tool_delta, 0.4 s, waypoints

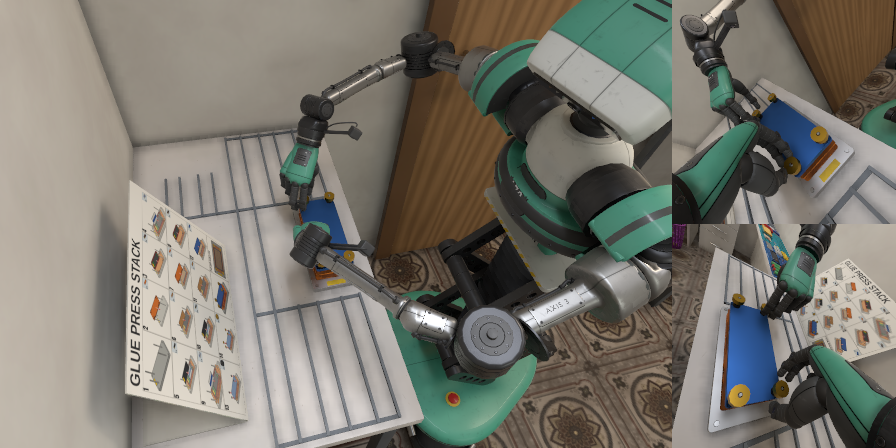R -22 866 761, 0 100 -2, -34 -2 -94, 37, tips 15 21 125, 23 73 126, 6 73 125, -10 40 66, -22 39 60. L 16 866 586, 0 100 1, -2 1 -100, 4, tips 5 -40 122, 24 -62 126, 6 -56 124, -10 -42 57, -22 -42 52. Base. Camera 948, 5 78 62, 100 -6 0

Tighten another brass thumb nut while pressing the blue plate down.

R500500500500500500499t499501500i500500500m500500500r500500500l500500500 L502501500499501499504t510506502i500500499m500495501r500501504l501501503 B500500500
